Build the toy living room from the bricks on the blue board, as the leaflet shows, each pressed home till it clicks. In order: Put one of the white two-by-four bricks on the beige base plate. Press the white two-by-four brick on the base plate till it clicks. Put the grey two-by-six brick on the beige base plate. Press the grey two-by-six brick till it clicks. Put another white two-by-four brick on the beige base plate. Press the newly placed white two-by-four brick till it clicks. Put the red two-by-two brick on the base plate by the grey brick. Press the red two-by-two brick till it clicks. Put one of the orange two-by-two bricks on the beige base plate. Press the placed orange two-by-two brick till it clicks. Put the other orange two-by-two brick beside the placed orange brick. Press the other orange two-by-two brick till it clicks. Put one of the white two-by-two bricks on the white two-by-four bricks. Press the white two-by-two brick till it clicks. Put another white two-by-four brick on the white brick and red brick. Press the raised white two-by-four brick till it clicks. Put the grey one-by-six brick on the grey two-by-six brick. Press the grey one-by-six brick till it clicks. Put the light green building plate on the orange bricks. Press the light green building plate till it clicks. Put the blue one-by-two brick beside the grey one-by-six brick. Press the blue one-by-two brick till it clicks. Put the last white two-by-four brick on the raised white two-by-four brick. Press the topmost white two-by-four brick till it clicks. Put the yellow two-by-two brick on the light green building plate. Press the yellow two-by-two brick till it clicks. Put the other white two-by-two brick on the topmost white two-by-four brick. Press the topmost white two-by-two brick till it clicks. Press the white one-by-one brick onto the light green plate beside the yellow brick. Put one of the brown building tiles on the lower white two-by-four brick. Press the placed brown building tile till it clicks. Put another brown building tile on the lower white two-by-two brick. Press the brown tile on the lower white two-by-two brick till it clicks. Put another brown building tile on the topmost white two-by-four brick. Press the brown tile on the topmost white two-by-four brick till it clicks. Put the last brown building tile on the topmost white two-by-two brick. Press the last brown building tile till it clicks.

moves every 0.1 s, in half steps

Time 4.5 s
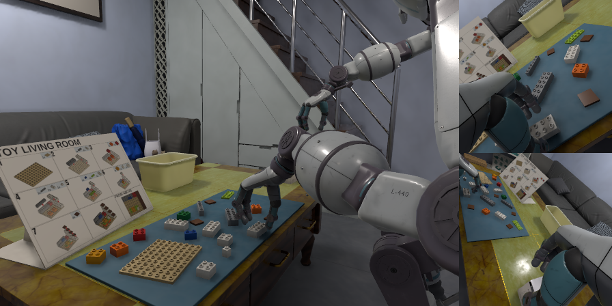C509 R594522584500600500402500481050t522523653i530593655m506593654e720423569 L520579450498600501583503444048t522476653i534408655m509408654e568529321

L498518501
hold
hold
hold
L500502500
L500506500
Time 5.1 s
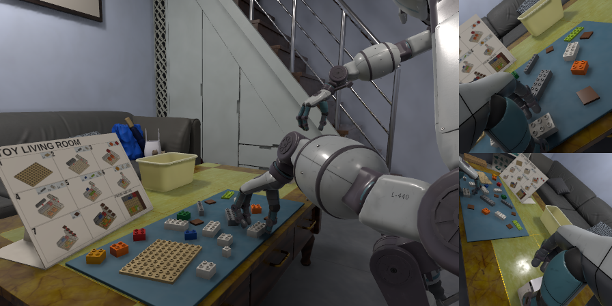C509 R594522584500600500402500481050t522523653i530593655m506593654e720423569 L520581450498600501583503444048t522476653i534408655m509408654e568530321

L500508500
L500508500
L500508500
L500508500
L500508500
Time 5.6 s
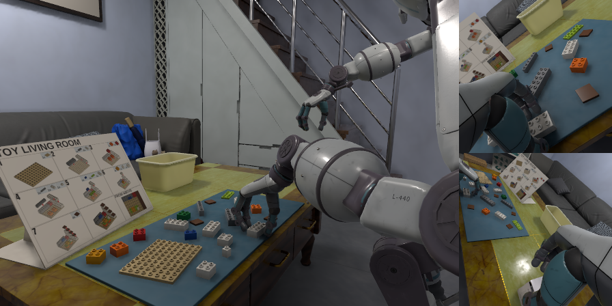C509 R594522584500600500402500481050t522523653i530593655m506593654e720423569 L519584450498600501583503444048t522476653i534408655m509408654e569530321

L500508500
L500500500
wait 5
Lt500499500
L500498500
L500494500t500495500i500502500m500502500
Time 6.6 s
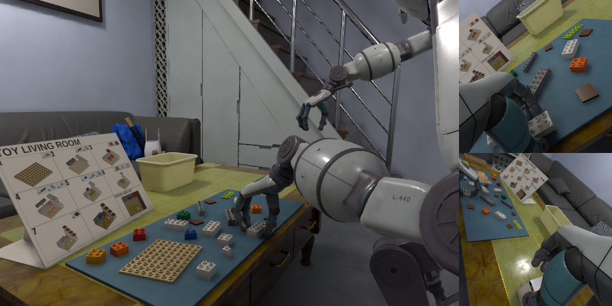C509 R594522584500600500402500481050t522523653i530593655m506593654e720423569 L519584450498600501583503444048t521476653i534408655m509408654e569530321

Lt500492499i500504500m500504499
Lt501490498i500505499m500505499
Lt500499500i500502500m500502500
Lt500499500i500504500m500504500
Lt499500501m500503501
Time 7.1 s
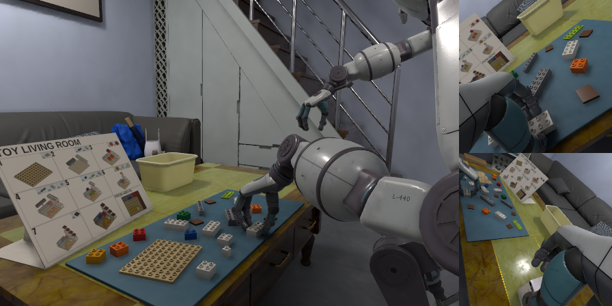C509 R594522584500600500402500481050t522523653i530593655m506593654e720423569 L519583450498600501583503444036t522469653i534412654m509413654e569530321

Lt500498500i500504500m500504500
Lt500497500i500504500m500504500
Lt500496500i500504500m500505500
Li500504500
Lt499500500i500501500m501500500
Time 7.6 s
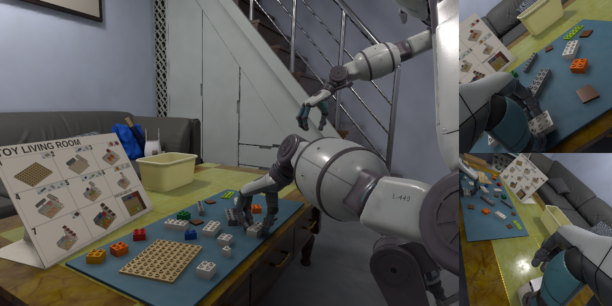C509 R594522584500600500402500481050t522523653i530593655m506593654e720423569 L519583450498600502583503444029t522467653i534418655m509418655e569530321

Lt500497499i500501499m500501499
Lt501493498i499503499m500503498
Lt501491498
Lt501491498i499504499m500504499
hold
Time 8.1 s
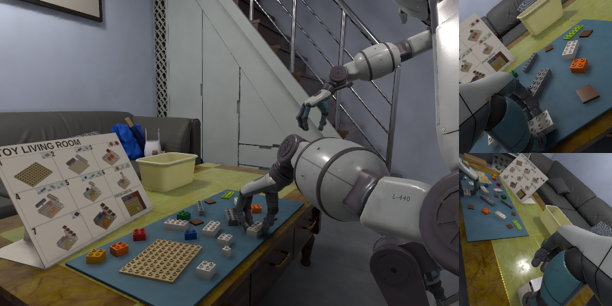C509 R594522584500600500402500481050t522523653i530593655m506593654e720423569 L519583450498600501583503444028t522466653i533418654m509418654e569530321

hold
L497482500500502500500
L490464497500506500500
L474456492500516500500
L456464486499526498500
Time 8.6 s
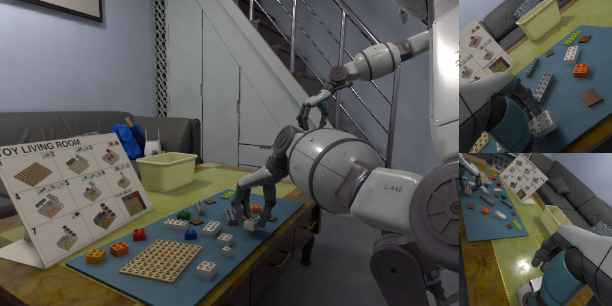C509 R594522584500600500402500481050t522523653i530593655m506593654e720423569 L516576449498600501579503438028t522466653i533418654m509418654e565528319

L437470480499538498500
L423478475499546498500
L407484470502556499500
L399488466500562497500
L395490464500560497500
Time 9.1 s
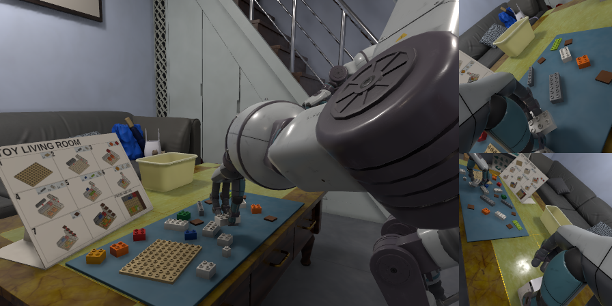C509 R594522584500600500402500481050t522523653i530593655m506593654e720423569 L496572442498600500543501410028t522466653i533418654m509418654e534504308

L399494466502556496500
L407498467503554498500
L411498469503550498500
L415500471502548499500
L421502475500546497500
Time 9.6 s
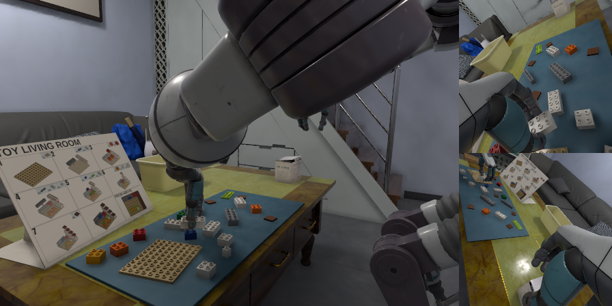C509 R594522584500600500402500481050t522523653i530593655m506593654e720423569 L474572434499600502499502400028t522466653i533418654m509418654e514483308

L427506477500544497500
L437510480502538499500
L447514483502530499500
L463520488500522500500
L477526493500514500500
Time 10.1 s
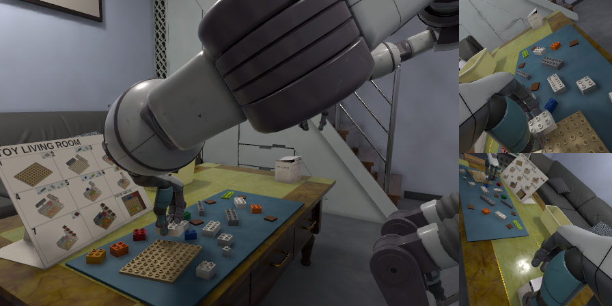C509 R594522584500600500402500481050t522523653i530593655m506593654e720423569 L461575430501600503472503404028t522466653i533418654m509418654e510487316

L490520497
hold
L500500500497500500500
hold
hold
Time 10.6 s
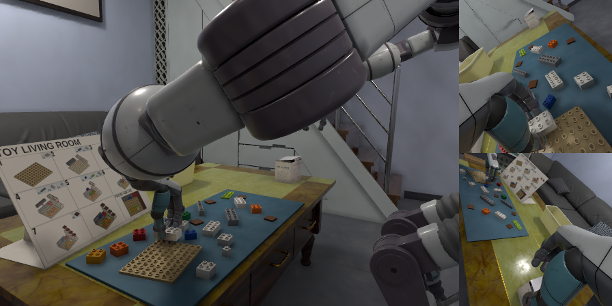C509 R594522584500600500402500481050t522523653i530593655m506593654e720423569 L460577430501600502470503405028t522466653i533418654m509418654e509488318

L494504499500502503500
L490508497500504503500
L492512496501504502500
L496514498
L499512498
